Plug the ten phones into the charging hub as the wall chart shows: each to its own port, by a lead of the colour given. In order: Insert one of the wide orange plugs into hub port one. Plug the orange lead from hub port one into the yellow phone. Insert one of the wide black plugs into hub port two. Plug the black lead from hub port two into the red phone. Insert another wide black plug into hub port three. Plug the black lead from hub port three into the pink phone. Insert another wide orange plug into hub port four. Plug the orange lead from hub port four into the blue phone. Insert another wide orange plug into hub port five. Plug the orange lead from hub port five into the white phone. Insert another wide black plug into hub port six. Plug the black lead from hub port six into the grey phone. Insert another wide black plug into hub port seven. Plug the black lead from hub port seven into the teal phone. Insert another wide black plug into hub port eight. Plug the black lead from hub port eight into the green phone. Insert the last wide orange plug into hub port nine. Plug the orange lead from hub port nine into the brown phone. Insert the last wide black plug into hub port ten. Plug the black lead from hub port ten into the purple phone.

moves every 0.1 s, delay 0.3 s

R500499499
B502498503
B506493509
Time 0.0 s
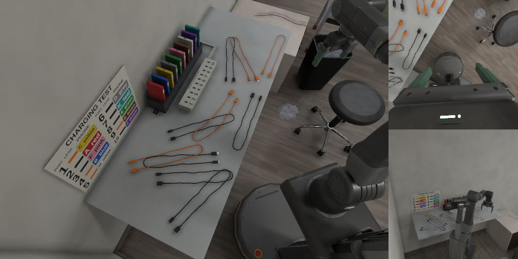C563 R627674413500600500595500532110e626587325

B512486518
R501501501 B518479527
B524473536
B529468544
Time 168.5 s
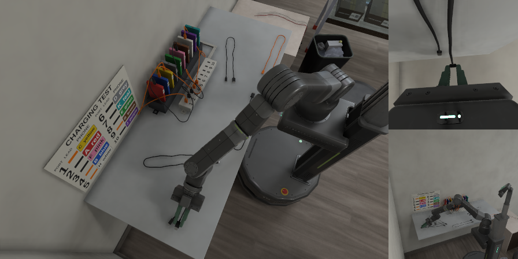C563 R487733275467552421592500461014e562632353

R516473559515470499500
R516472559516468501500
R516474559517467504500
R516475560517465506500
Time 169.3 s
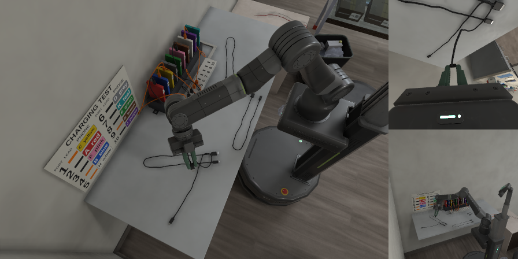C563 R500709323523583449590501543014e567616373

R517494562510463516500
R517499562508463517500
R517504562506463518500
R517508562503463518500
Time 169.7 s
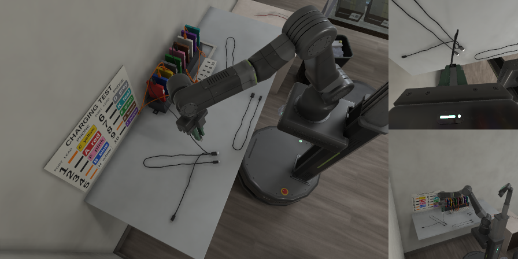C563 R507702350525595482554502584014e576607377

R516512561500464518500
R515514558498466517500
R514515552497469515500
R513515547496473513500
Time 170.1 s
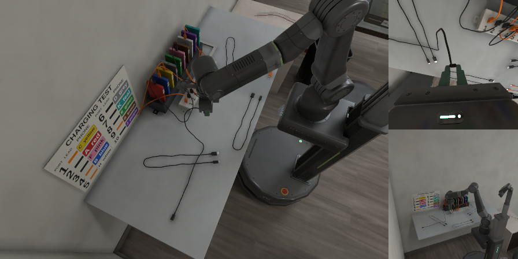C563 R514703377504600498501502600014e591596386

R512514542496477511500
R511513539495480509500
R510512538495482507500
R510512538495482507500
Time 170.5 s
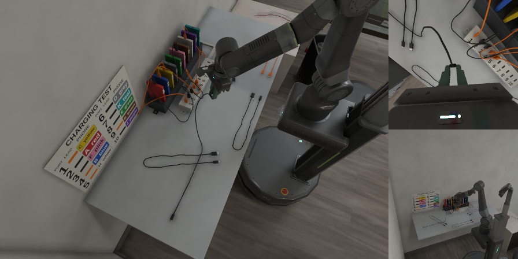C563 R521710400484598490455501589014e600591397

R511513539494482507500
R510515541493481506500
R504520541493480505500
R496524537493481505500
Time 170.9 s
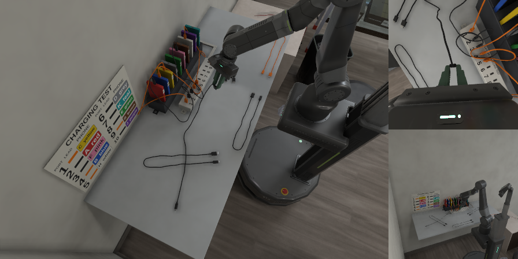C563 R525716417476594477431500572014e598592407

R487525525494485504500
R480522515496490503500
R478514509498495501500
R480506508
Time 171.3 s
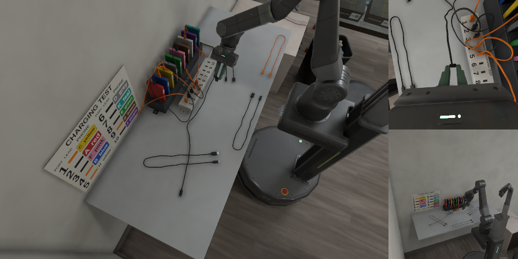C563 R527725434477589460413500550014e587599423

R486502506
R492501503
R497500501
hold
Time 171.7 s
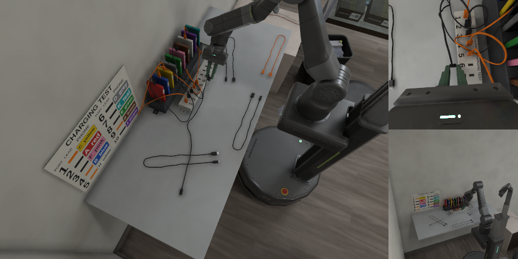C563 R517732440480586454409501541014e577608430

hold
hold
hold
R500500499
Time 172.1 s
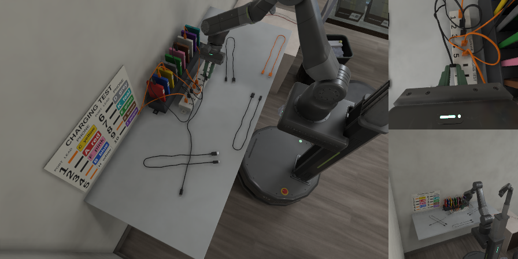C563 R515732441480586454409500541014e575609431

hold
hold
R501499499
hold
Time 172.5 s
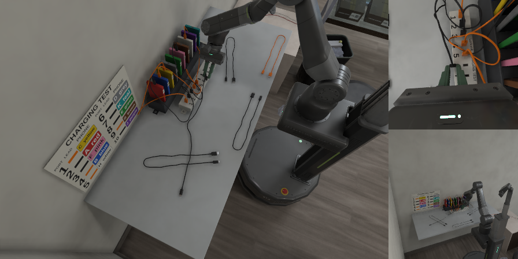C563 R515732441480586454409500541014e575609431

hold
hold
hold
hold
